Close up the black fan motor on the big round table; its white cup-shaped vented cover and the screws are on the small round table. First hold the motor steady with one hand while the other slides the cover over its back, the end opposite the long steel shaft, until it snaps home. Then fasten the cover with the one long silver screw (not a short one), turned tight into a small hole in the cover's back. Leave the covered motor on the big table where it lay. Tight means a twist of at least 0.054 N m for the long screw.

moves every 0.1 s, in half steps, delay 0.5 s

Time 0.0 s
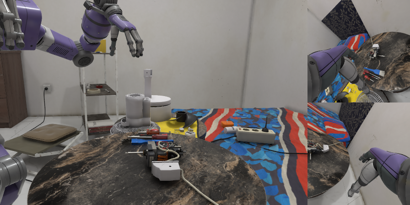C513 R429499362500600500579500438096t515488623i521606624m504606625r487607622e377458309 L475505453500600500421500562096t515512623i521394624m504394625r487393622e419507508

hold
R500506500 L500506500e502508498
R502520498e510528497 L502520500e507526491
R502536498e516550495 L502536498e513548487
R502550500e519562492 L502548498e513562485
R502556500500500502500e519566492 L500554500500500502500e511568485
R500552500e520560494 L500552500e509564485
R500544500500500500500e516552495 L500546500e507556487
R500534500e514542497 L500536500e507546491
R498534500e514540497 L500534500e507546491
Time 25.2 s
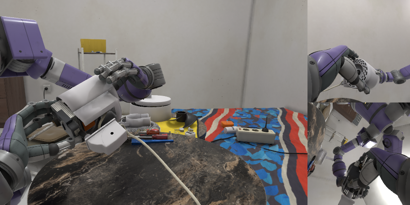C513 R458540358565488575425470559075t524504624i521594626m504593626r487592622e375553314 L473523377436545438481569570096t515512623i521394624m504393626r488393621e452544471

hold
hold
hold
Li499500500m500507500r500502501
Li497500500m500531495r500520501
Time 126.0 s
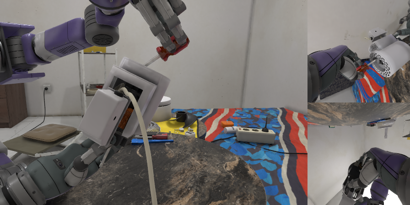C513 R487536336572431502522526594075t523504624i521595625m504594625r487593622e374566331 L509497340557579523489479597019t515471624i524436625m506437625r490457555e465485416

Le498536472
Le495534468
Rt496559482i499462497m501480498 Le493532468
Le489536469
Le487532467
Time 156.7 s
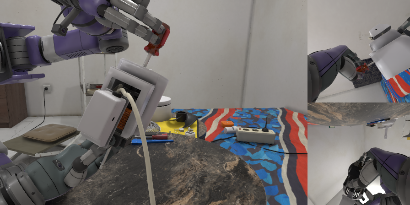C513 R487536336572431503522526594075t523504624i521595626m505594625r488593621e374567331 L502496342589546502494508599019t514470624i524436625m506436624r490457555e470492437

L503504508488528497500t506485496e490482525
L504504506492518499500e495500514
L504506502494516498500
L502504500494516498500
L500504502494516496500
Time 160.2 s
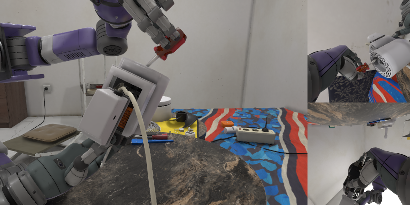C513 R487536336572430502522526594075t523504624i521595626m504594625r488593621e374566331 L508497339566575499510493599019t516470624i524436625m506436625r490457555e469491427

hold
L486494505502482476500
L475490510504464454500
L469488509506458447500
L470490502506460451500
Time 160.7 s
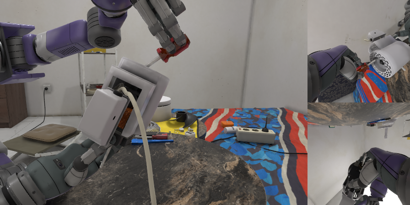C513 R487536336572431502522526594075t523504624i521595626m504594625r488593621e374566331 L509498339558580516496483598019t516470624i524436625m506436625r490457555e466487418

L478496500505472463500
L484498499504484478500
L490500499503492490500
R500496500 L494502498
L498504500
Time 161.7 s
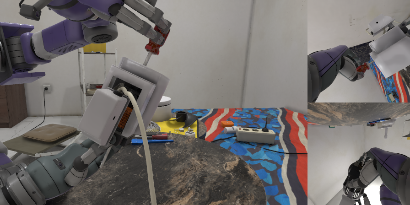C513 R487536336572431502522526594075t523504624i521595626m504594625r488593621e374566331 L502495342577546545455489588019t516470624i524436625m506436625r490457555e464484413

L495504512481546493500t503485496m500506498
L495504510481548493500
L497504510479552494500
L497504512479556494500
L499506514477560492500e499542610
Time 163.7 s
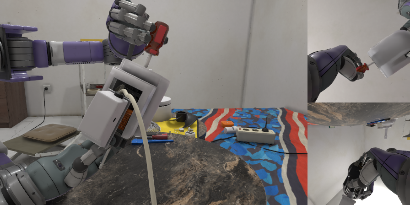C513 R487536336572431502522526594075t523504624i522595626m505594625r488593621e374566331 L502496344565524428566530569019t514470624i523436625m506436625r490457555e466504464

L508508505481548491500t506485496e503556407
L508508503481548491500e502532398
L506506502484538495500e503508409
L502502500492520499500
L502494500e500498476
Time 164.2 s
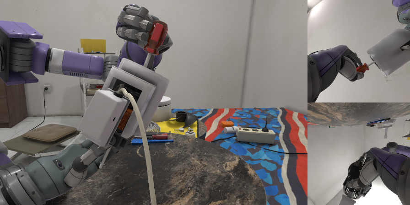C513 R487536336572431502522526594075t523504624i522595626m505594625r488593621e374566331 L502496344540511409585533542019t514471624i523436625m506436624r490457555e467521456

L502492500e499502486
L502492500504492500500e498508500
L498492498512474503500e497518536
L494490496523458506500t502484495
L489490493533446507500
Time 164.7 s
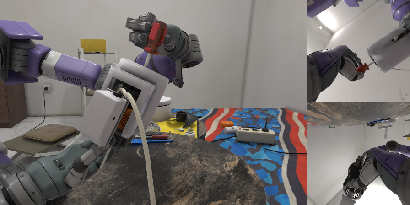C513 R487536336572431502522526594075t523504624i521595626m505594625r488593621e374566331 L503496344510498401594532509019t515471624i524436625m506437624r490457555e468527435

L489490487539442507500
L491490485541444509500
L495492484541446513500
L501496484543444517500
L508498479550436522500t501485496i498510497m500504499
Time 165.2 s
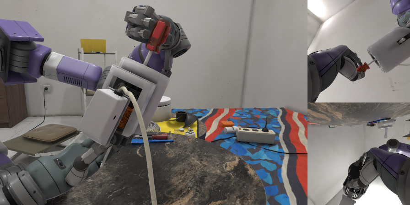C513 R487536336572430502522526594075t523504624i521595626m504594625r488593621e374566331 L503495343532512406588532534019t517471624i524436625m506437624r490457555e467530441

L514498479552432526500
L521500482551432530500
L521502488545440531500
L518504495536450529500
L514504497528460524500
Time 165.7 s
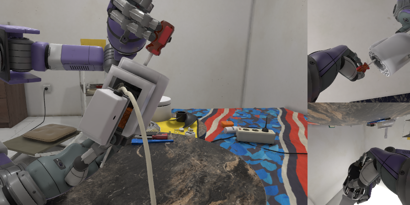C513 R487536336572430502522526594075t523504624i521595626m504594625r488593621e374566331 L504495340569549446554515583019t517471624i524436625m506437624r490457555e470510450

L506502502515478513500
hold
Lt501485495i499510497
hold
hold
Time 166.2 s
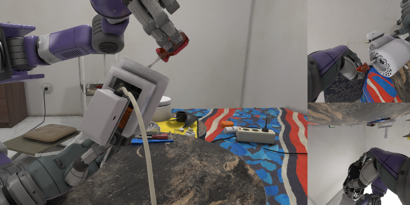C513 R487536336572431502522526594075t523504624i521595626m504594625r488593621e374566331 L509498339565576506506487599019t516471624i523436625m506437625r490457555e468491423

L488492505500480480500
L477488510501462458500
L469488509502458450500e494480496
L470492504504462454500e488480481
Ri499462497r500489501 L476494502505470463500
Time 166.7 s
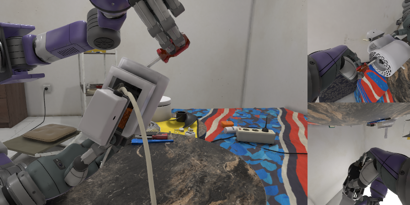C513 R487536336572431502522526594075t523504624i521595626m504594625r488593621e374566331 L509498339559579517498480598019t515470624i523436625m506436625r490457555e466488417

L484498499504482476500
L492502499503492488500
Rt497559481m501480497r501491500
L498504500
L496504500500500502500
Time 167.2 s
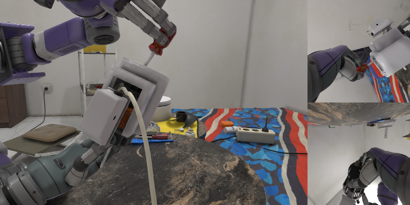C513 R487536336572431502522526594075t523504624i521595626m504594625r488593621e374566331 L504495342575553540461486591019t515470624i523436625m507436625r490457555e465485416

L496504500
L496506500498504500500
L496504502494518496500
L496502506488534495500
L497502510482544495500m500506497
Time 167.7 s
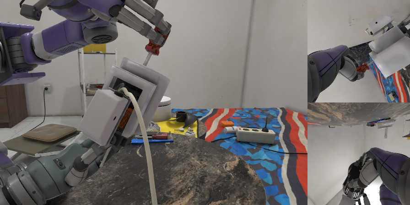C513 R487536336572431502522526594075t523504624i521595625m505594625r487593622e374566331 L502495342576546545455488588019t515470624i523436625m507436625r490457555e464484413

L497504510481550493500
L495504510479552492500
L497504512479556492500e509542606
L499506514479558492500e499540608
L499508514477560492500e490540605
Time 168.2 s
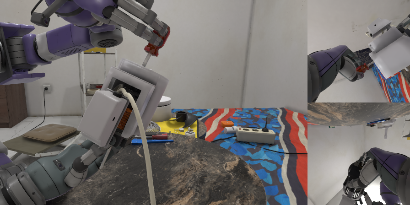C513 R487536336572431502522526594075t523504624i521595625m505594625r488593622e374566331 L502496342584547528471495595019t514470624i523436625m506436625r490457555e466487420

L499508512477562492500e484530596
L499510510477560494500e482512574
L501508510482546495500t505485496m499506498e484494551
L505506508488528497500e490488527
L502504506492520497500e495496512
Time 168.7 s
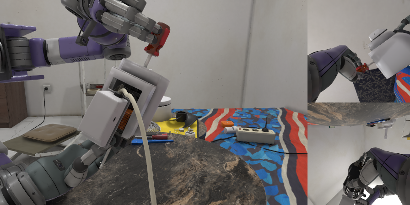C513 R487536336572431503522526594075t523504624i521595625m505594625r488593622e374567330 L502496343588540475521515597019t514470624i523436625m507436624r490457555e470497447

L504502504494516498500
L504502502494516498500
L502504502492518497500
L500504504492520497500e503554492
L502504504490528497500
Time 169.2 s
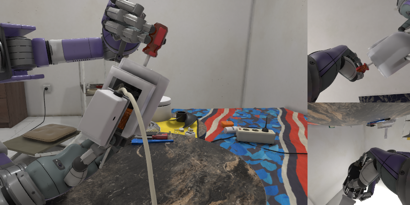C513 R487536336572431503522526594075t523504624i521595625m505594625r488593622e374566331 L501497343571528436559526577019t514471624i523437625m506436625r490457555e466499463

L504502504485540493500
L508504505481546491500e505584441
L508504505479548494500e504572423
L508504505479548494500e503552409
L508504503479546494500e504526401
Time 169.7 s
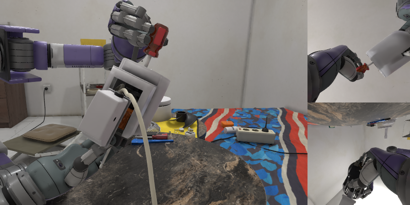C513 R487536336572431502522526594075t523504624i521595625m505594625r488593622e374566331 L502497344560522423571529564019t514471624i523437625m506436625r490457555e466509463

L506504502484536495500e503508411
L504498500492518497500
L502490502e500498478
L502488502e503500486
L502490500504492502500e499506508
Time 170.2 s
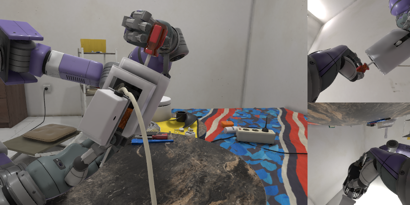C513 R487536336572431502522526594075t523504624i521595626m505594625r488593622e374566331 L502497344527506404591532527019t515471624i523437625m506437625r490457555e468527446

L498490498514474503500
L492490497525456506500
L487492491535444507500
L489492487539442509500
L493492485539444509500
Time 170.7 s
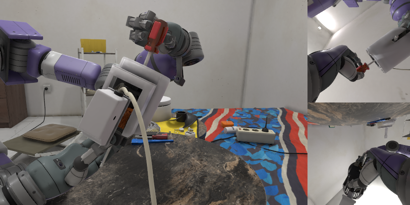C513 R487536336572431502522526594075t523504624i521595626m505594625r488593622e374566331 L503496344511499401595531510019t515471624i523437625m506437624r490457555e468527433

L497494484539446511500
L501496484541446515500
L508498479550438522500
L514498477552432528500
L519500482549434530500
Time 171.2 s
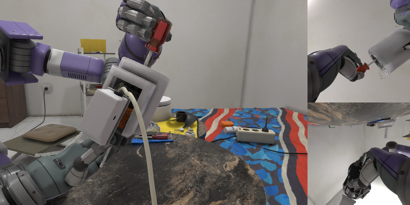C513 R487536336572431502522526594075t523504624i521595625m505594625r488593622e374566331 L503495342552528419577526558019t516471624i523437625m506437624r490457555e468523450

L519502488545440532500e483422391
L518504495537448531500
L514504499526460524500
L506504500515478513500
hold
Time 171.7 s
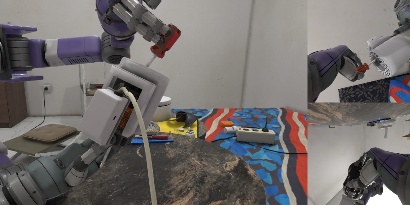C513 R487536336572430502522526594075t523504624i521595626m505594625r488593622e374566331 L505496339573561469536505593019t516471624i523436625m506437624r490457555e470500440

hold
hold
hold
L491494507500480478500t501484496m500504498
L479488510500462456500
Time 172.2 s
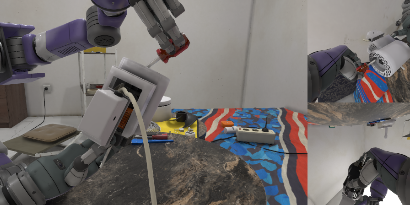C513 R487536336572431502522526594075t523504624i521595625m505594625r488593622e374566331 L509498339558579517498480598019t516471624i523436625m506437624r490457555e466486418

L471488508502458448500
L470492504502462454500
L478496500503472466500
L484498499504482478500
L492502499503490488500
L496504498
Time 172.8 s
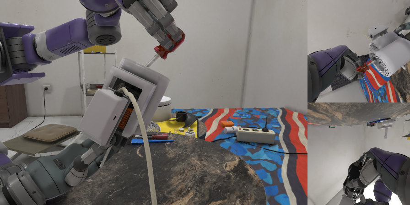C513 R487536336572431502522526594075t523504624i521595626m505594625r488593622e374566331 L507496341570565529476482596019t515471624i523436625m506436624r490457555e466485419

L498504500
L496504500
L496504500
L496506500500504500500
L496504504494518498500
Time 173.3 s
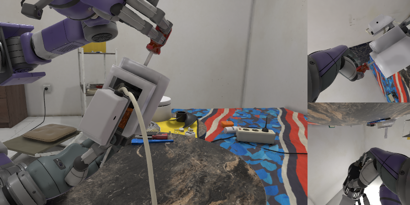C513 R487536336572431502522526594075t523504624i521595625m505594625r488593622e374566331 L503495342576547545455489588019t514471624i523436625m506436624r490457555e463483413

L496504506486536497500
L497502510481546493500t505485495m500506498e531542584
L495502510481548491500
L495504510479550494500
L497504512477556494500
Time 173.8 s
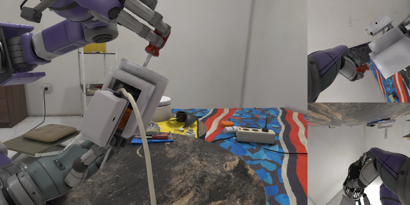C513 R487536336572431502522526594075t523504624i521595625m505594625r488593622e374566331 L502496342577547544456489589019t514470624i523437625m506436624r490457555e464484414

L499506514477560492500
L499508512477562492500
L499508510477560492500e485530587
L499508510477558492500e482512574
L501508510481546493500e484496551
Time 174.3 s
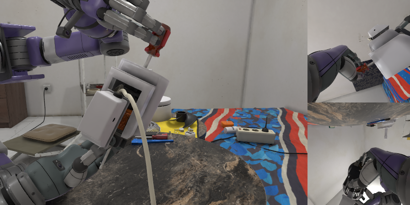C513 R487536336572431502522526594075t523504624i521595625m505594625r488593622e374567330 L502496342589545503493506600019t514471624i523437625m506436624r490457555e470493435

L503506508488530497500e490490527
L502506504492522499500e495500514
L504506502492518499500
L504502504492518497500
L502502502492518497500
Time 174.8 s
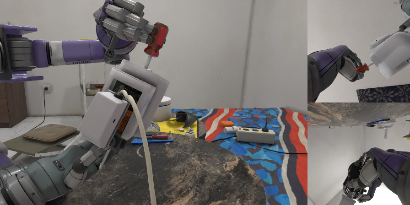C513 R487537336572431503522526594075t523504624i521595625m505594625r488593622e374567331 L502497343576532444551525582019t513471624i523437625m506436624r490457555e467502460

L500502502492522497500
L502504504488534495500
L506504505481544493500
Rt498559482m499480498 L508506505479548494500t506484496
L508504505479548492500e503558413
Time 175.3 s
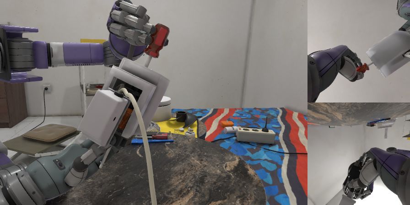C513 R487536336572431502522526594075t523504624i521595625m505594625r488593622e374566331 L502497344564524427566530569019t514471624i523437625m507436624r490457555e466506463

L508504503479548492500e502542400
L508506501481544493500e502516398
L506502500488528497500e502500428
L502494500
L502490502
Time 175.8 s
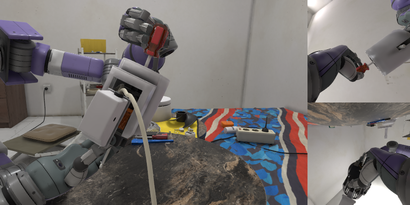C513 R487536336572431502522526594075t523504624i521595625m504594625r488593622e374566331 L502497344535510407587533536019t515471624i523437625m507437624r490457555e467523453

L502488502500498500500e499500492
L500490500508484501500t502484496m499504499e495516514
L496492496520464504500
L491490493531448506500
L489490489537442507500
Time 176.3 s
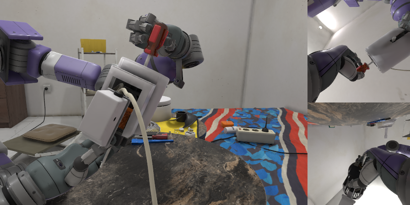C513 R487536336572430502522526594075t524504624i521595625m504594625r487593622e374566331 L503497344510498401594532509019t516471624i523437625m507437624r490457555e468528434

L489492485541442509500t501485495
L493492485541446511500
L499494484541446515500
Rt496559482m501480498r501490500 L507498481548440520500
L512498477552434526500
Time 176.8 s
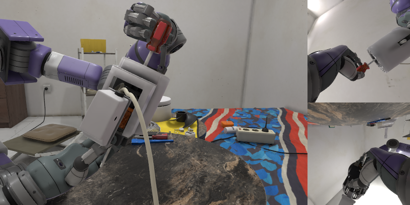C513 R487536336572431502522526594075t524504624i521595625m504594625r487593622e374566331 L504495343533513407588531536019t517471625i523436625m506437625r490457555e467529443

L518498480552432528500
L521502486549438530500
L519504492541446531500
L516506497532454527500
L508504499520470518500
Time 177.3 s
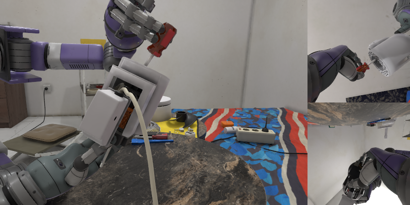C513 R487536336572430502522526594075t523504624i521595625m504594625r487593622e374566331 L505496340571555455547511588019t516471624i523436625m506437625r490457555e470508447

hold
Lt501485496m500505498
hold
hold
hold
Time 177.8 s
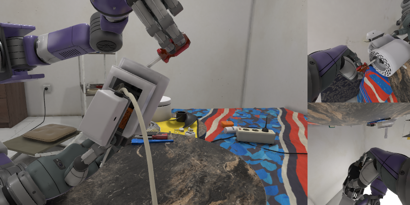C513 R487536336572431502522526594075t523504624i521595625m504594625r487593622e374566331 L509498339560579514500482598019t516471624i523436625m506437625r490457555e467490420

L489494507502480476500
L477488510502462452500
L468486507502460448500
L470492504504462454500e488480479
L478496500505472463500e488486471
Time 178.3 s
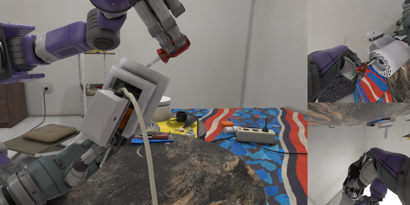C513 R487536336572431502522526594075t523504624i521595625m504594625r487593622e374566331 L509498339558580517498480598019t515471624i523436625m506437625r490457555e466488416

L484496499504482476500e490492475
L492502499503492490500
L496502500
L496504500
L498506500
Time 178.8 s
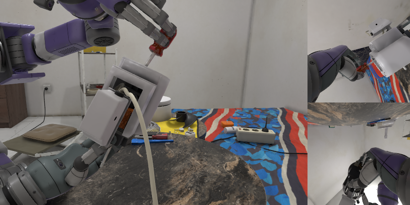C513 R487536336572431502522526594075t523504624i521595625m504594625r487593622e374566331 L504495342576552540461486591019t515471624i523436625m506437625r490457555e465486416

Rt495559481 L498504498
L496504500498502500500
L494504502492518499500
L495504506486536495500
L497504510483544493500
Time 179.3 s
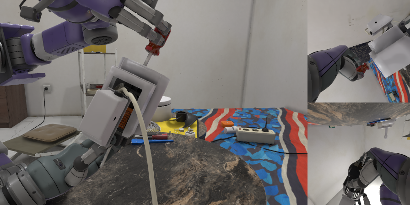C513 R487536336572431502522526594075t523504624i521595625m504594625r487593622e374567330 L502495342577545545455488588019t515471624i523436625m506437625r490457555e464485413

L497504510481548493500
L497504512479552494500e516538603
Re502494502 L497504514479556492500e509540610
L497506512477558492500e499540608
L497506512477562492500
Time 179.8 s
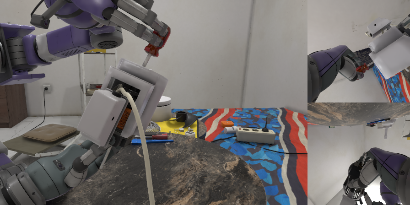C513 R487536336572431502522526594075t522504624i521595625m504594625r487593622e374567330 L502496342585546528471496596019t513471624i523437625m506436625r490457555e467488420

L499510512477564492500
L501510512477562492500
L501508510482544495500
L503502508488524497500t506485495i499508497e490478525
L500504504494518498500e493478515
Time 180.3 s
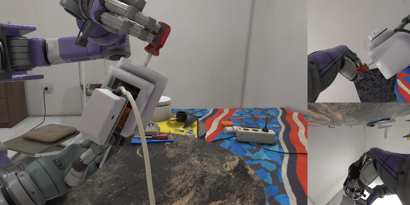C513 R487536336572431503522526594075t522504624i521595625m504595625r488594622e374566331 L502496342589539475520515597019t513471624i523437625m506436625r490457555e470498446

L502502504494516498500
L504504502494514498500
L504504502494514498500e504534496
L502502502494516496500
Rt497559482 L500502502494516496500
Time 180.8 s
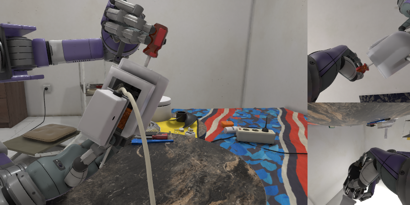C513 R487536336572431503522526594075t522504624i521595625m504595625r488594622e374566331 L501497343572527437558526577019t513471624i523437625m506436625r490457555e466500463

L502506504490526497500e505566482
L504504504484540495500
L506504505479548492500e505586439
L509504507479548492500e504574421
L510506505479548494500e503554407
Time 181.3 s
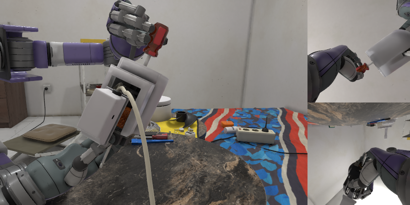C513 R487536336572430502522526594075t522504624i521595625m504595625r488593622e374566331 L502497343563522426569529567019t514471624i523437625m506436625r490457555e466506464

L510506503479546494500e504530397
L506504502486536495500e503506415
L502496502
L502490502498504498500e500498480
Rt498559482r500490501 L504490502e499502486
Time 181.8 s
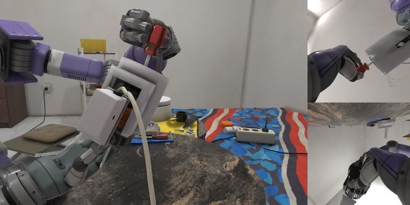C513 R487536336572431502522526594075t522504624i521595625m504595625r488593622e374566331 L502497344531506405589532531019t514470624i523436625m506436625r490457555e467525452

L500492498504490502500e496512506
L496490498514470503500e495522539
L494490496527454506500
L489490491535444507500
L489490485539442509500
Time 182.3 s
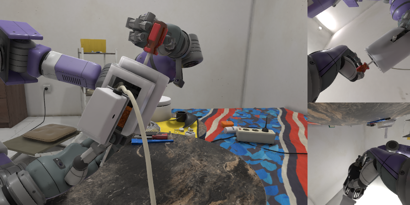C513 R487536336572430502522526594075t522504624i521595625m504595625r487593622e374566331 L503496344511497401595531509019t516470624i523436625m506436625r490457555e468527435

L491492485539444511500t501486496m500506497
L497494484539448511500
L503496482543444515500
L510498479550438522500
L516498481552432528500
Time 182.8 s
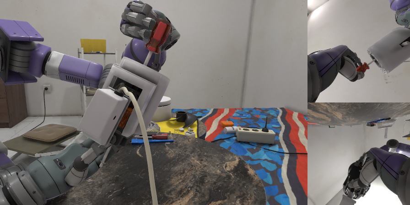C513 R487536336572431502522526594075t522504624i521595625m504595625r487593622e374566331 L503495343545520413583529549019t516470624i523436625m506437625r490457555e467528446

L521502484551434532500
L519504488545440532500
L516506495536450529500
L512504499526462524500
L506502502513480513500
